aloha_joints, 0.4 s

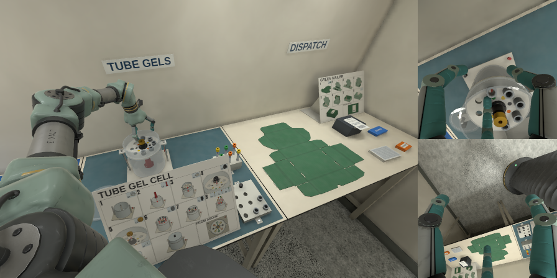R joints 6 115 19 106 -106 132 65, 309 -460 1345, 0 0 -100, 0 100 0, 142, tips 0 -82 147, 71 41 147, -71 41 147. L joints 95 68 -118 51 -96 74 -71, 484 687 1024, 15 9 -98, 86 -51 9, 80, tips 0 48 147, 42 -24 147, -42 -24 146. Torso joints 506. Base. Head 33 40. Camera 97 47 1550, 64 41 -65, 54 -84 0
[1.658, 1.187, -2.061, 0.886, -1.674, 1.300, -1.234, 0.56, 0.000, 0.048, 0.147, 0.042, -0.024, 0.147, -0.042, -0.024, 0.146, 0.100, 2.007, 0.335, 1.855, -1.858, 2.311, 1.136, 1.00, 0.000, -0.082, 0.147, 0.071, 0.041, 0.147, -0.071, 0.041, 0.147, 0.506, 0.000, 0.000, 0.000, 0.572, 0.700]

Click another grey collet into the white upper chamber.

[1.726, 1.207, -2.074, 0.918, -1.723, 1.356, -1.237, 0.56, 0.000, 0.048, 0.147, 0.041, -0.024, 0.146, -0.041, -0.024, 0.146, 0.100, 2.007, 0.335, 1.855, -1.858, 2.311, 1.136, 1.00, 0.000, -0.082, 0.147, 0.071, 0.041, 0.147, -0.071, 0.041, 0.147, 0.506, 0.000, 0.000, 0.000, 0.571, 0.700]
